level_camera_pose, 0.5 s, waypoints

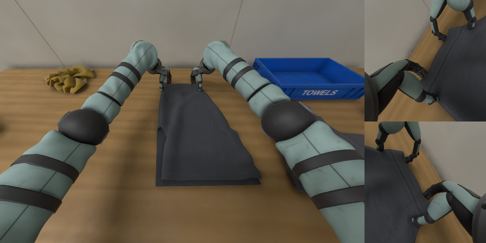R 69 341 519, 1 100 0, -38 0 93, 56, tips 13 5 104, 18 74 105, 4 74 105. L -81 341 519, 0 100 0, -37 0 -93, 56, tips 12 -5 104, 17 -73 105, 4 -74 105. Base. Head 0 28. Camera 361, 0 76 65, 100 0 0
R517585380501600500462500593056t500500500i500500500m500500500 L480585380500600500463500407056t500500500i500500500m500500500 B500500500 E500500

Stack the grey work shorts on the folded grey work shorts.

R517587380500600500461500592056m500501500 L480586380500600500463500407056t501500500m500501500
